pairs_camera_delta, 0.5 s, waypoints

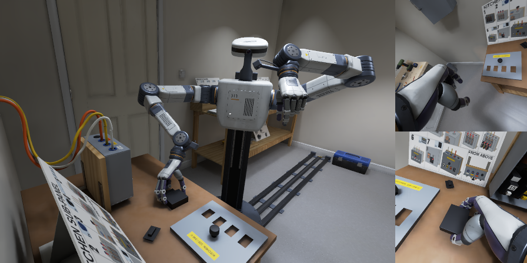R -90 246 758, 24 97 -2, -76 17 -63, 74, tips 15 4 124, 24 92 125, 6 93 125, -10 40 66, -21 39 60. L 278 -40 653, -4 95 31, 7 -31 95, 26, tips 15 -19 125, 15 -75 125, 6 -43 74, -10 -40 66, -22 -39 59. Base. Camera 497, 4 -95 -32

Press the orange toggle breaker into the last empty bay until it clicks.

R: position x=+0 y=+0 z=+0 grip=-19 thumb thumb_x=+1 thumb_y=+24 thumb_z=-1 index index_x=-1 index_y=-12 index_z=+1 middle middle_x=+0 middle_y=-11 middle_z=+0 ring ring_x=+0 ring_y=+0 ring_z=-3 little little_x=+1 little_y=+0 little_z=-3 | L: position x=+0 y=+0 z=+0 grip=+1 thumb thumb_x=+0 thumb_y=+0 thumb_z=+0 index index_x=+0 index_y=+0 index_z=+0 middle middle_x=+0 middle_y=+0 middle_z=+0 ring ring_x=+0 ring_y=+0 ring_z=+0 little little_x=+0 little_y=+0 little_z=+0 | base forward=+0 left=+0 turn_left=+0.0
